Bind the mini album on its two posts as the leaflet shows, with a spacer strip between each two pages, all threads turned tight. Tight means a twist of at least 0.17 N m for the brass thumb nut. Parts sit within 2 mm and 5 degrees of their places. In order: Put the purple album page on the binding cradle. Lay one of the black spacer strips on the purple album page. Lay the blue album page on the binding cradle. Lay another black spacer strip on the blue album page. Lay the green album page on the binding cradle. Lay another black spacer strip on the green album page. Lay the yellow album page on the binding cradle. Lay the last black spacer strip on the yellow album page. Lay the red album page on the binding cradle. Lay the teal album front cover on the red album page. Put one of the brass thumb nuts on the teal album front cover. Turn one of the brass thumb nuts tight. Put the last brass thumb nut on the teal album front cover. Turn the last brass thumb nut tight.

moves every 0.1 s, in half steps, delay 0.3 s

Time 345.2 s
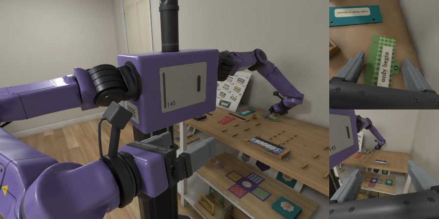C521 R508545324571507570569477431094e399529331 L667624530483573567597500525079e614529492

L500502500500500500490
L500502500500500500490
L500502500500500500490
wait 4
L500484500
L500464500
L500432500e471460528
L499408496e466448532
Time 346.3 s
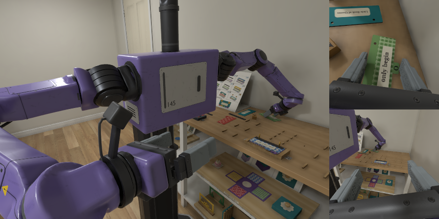C521 R508545324571507570569477431094e399529331 L667624530483573567597500525068e613529492

L499388477500504500500
L502382453500510500500
L505402420500526500500
L509430394500542500500
L510460375501558502500
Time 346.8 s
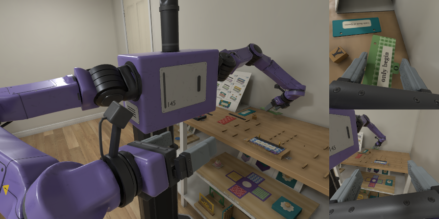C521 R508545324571507570569477432094e399529331 L667608528484573566597500523068e607520499

L511480366501568502500
L511494362501574502500e489478504
L511498362500578500500e494480500
L510502364500580500500e496484499
L511500366500582500500e496486499
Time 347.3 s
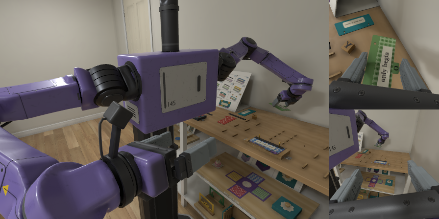C521 R508545324571507570569477432094e399529331 L669599506508573568599500489068e602513501

L509500367498582501500e494490502
L510500368498582501500e497494499
L509500367498582501500e498494501
L509502367500582500500
L508502363500582500500
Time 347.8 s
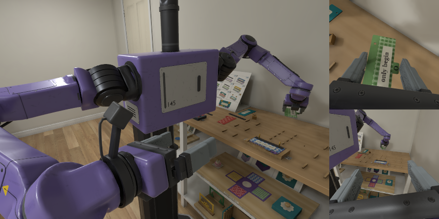C521 R508545324571507570569477431094e399529331 L671599481541573555580501440068e602511501

L507502361500582500500
L505500362498578501500
L506500365498574501500e514512491
L505500374498564501500e519512487
L505500387497556499500
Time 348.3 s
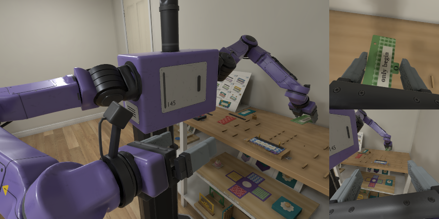C521 R508545324571507570569477431094e399529331 L673599456563573527539501408068e603512500

L503500400498546501500
L502500415500536500500
L502500441500524500500
hold
hold
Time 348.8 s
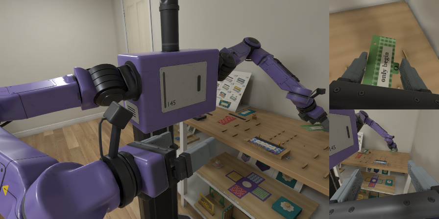C521 R508545324571507570569477431094e399529331 L673599434568573503504500400068e607515498

hold
hold
hold
B496500500
B488500500
L499498503 B478500499
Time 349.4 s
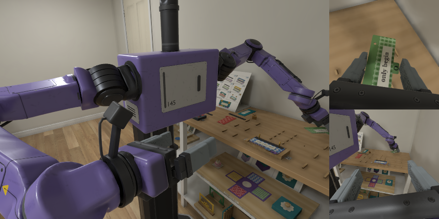C521 R508545324571507570569477431094e399529331 L673600430568573499498500400068e608516497

B469500499
B460500499
B452500499
B445500498
B439500498
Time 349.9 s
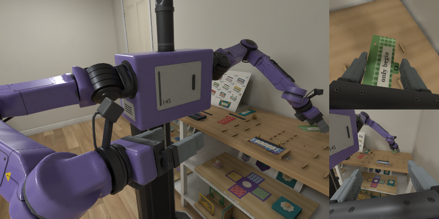C521 R501545334571507570569477431094e392529341 L667600439568573499498501400068e601516507

B434500498
B430500498
B427500498
B425500498
B425500498
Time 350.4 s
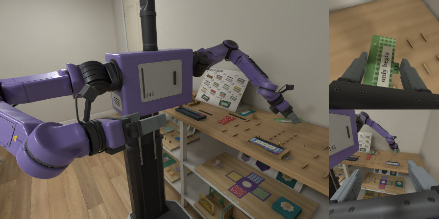C521 R483545360572507569569477431094e374529368 L650599465568573498497501400068e584516532

B425500497
B427500497
B430500497
B435500498
B440500498
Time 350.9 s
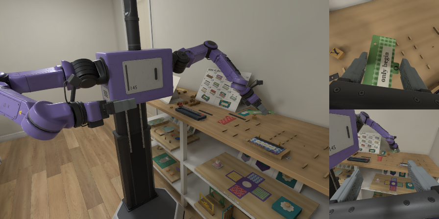C521 R461545392572507569568477430094e353529400 L628599495568573498496500400068e564516563

B446500499
B453500499
B461500499
B470500499
B479500499
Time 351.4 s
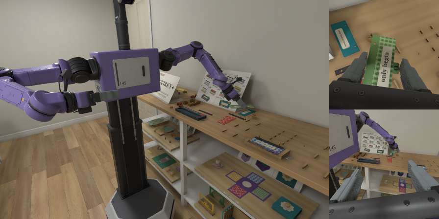C521 R444545417573507568568477430094e336529426 L612599519568573497496500400068e548516587

B489500500
hold
hold
hold
hold
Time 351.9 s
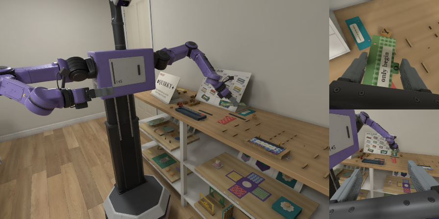C521 R439545425573507568567477430094e330529434 L607599527568573497496500400068e543516595

hold
L499500479500504500500
L501504451500510500500
L504508417500518500500
L504512391500526500500
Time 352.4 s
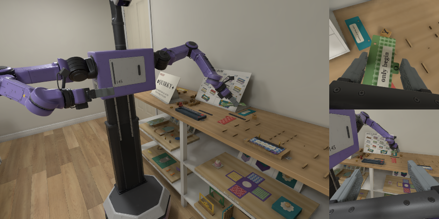C521 R439545424573507568568477430094e331529434 L607599526568573497495500400068e544516595

L504512370499534498500
L504512358499540498500
L504514351499544498500
L503514348498546501500
L504514345498548501500
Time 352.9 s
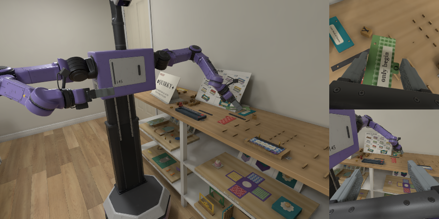C521 R439545424573507568568477430094e331529434 L608601507567573487479501402068e551525587

L502514346498550501500
L502512346497552499500
L501512348497552499500e523558417
L503512348497550499500
L501514350498548501500
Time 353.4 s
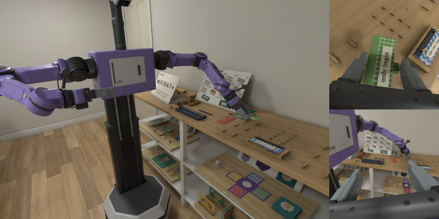C521 R439545424573507568568477430094e331529434 L609604478559573467451501413068e558536573

L501512356497544499500
L503510367497540499500
L501508380497534499500
L501508394499528498500
L500506411500522500500
